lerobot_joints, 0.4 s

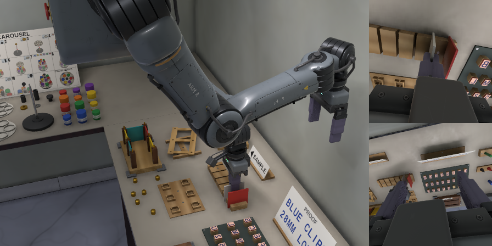R joints 24 -9 -10 79 -14 -105 26, 546 -97 368, 0 0 -100, 0 -100 0, 94. L joints 22 8 -55 46 -34 -48 79, 377 91 59, 0 0 -100, 0 -100 0, 3. Torso joints 752. Base. Camera -82 -958 1035, 23 81 -54, 96 -29 -3
{"right_j1.pos": 23.8, "right_j2.pos": -8.5, "right_j3.pos": -10.1, "right_j4.pos": 79.3, "right_j5.pos": -14.2, "right_j6.pos": -104.7, "right_j7.pos": 26.5, "right_grip.pos": 100, "left_j1.pos": 21.6, "left_j2.pos": 7.8, "left_j3.pos": -55.2, "left_j4.pos": 46.3, "left_j5.pos": -33.6, "left_j6.pos": -47.6, "left_j7.pos": 78.7, "left_grip.pos": 3, "t1.pos": 752.2, "forward.pos": 0.0, "left.pos": 0.0, "turn_left.pos": 0.0}

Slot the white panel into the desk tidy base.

{"right_j1.pos": 23.8, "right_j2.pos": -8.5, "right_j3.pos": -10.1, "right_j4.pos": 79.3, "right_j5.pos": -14.2, "right_j6.pos": -104.7, "right_j7.pos": 26.5, "right_grip.pos": 100, "left_j1.pos": 21.5, "left_j2.pos": 10.0, "left_j3.pos": -55.7, "left_j4.pos": 51.4, "left_j5.pos": -37.2, "left_j6.pos": -49.5, "left_j7.pos": 83.0, "left_grip.pos": 0, "t1.pos": 752.1, "forward.pos": -0.1, "left.pos": -0.1, "turn_left.pos": 0.0}
